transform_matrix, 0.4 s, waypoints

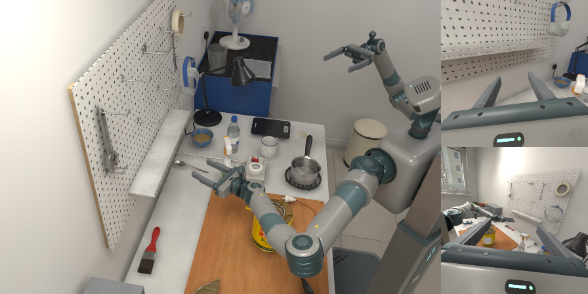R 525 -88 1294, -2 100 -7, 100 2 -2, 128. L 518 632 1024, 96 25 -12, 26 -96 10, 76. Camera -440 1258 2052, 63 -47 -62, -57 -82 3
right matrix: 0.023 0.999 -0.022 0.525 0.072 0.020 0.997 -0.088 0.997 -0.025 -0.071 1.294; gripper: 0.128
left matrix: 0.088 0.261 0.961 0.518 0.124 -0.960 0.249 0.632 0.988 0.097 -0.116 1.024; gripper: 0.076

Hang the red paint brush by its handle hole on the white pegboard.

right matrix: 0.023 0.999 -0.021 0.526 0.071 0.020 0.997 -0.087 0.997 -0.025 -0.071 1.293
left matrix: 0.492 -0.025 0.870 0.459 0.043 -0.998 -0.052 0.750 0.870 0.063 -0.489 0.932
